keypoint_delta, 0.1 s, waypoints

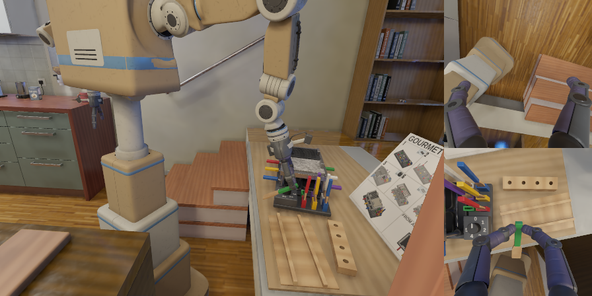R 223 344 626, 36 92 -12, -30 -1 -95, 7, tips 0 -11 145, 0 13 146. L -640 335 1209, 0 100 1, -25 -1 97, 126, tips 0 90 136, 0 -90 137. Base. Camera 515, 1 35 94, 100 -3 0

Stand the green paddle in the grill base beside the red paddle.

R494495536548471480553471494t500520490i500470484 L499500500502500496500500504t500501499i500500500 B500501500
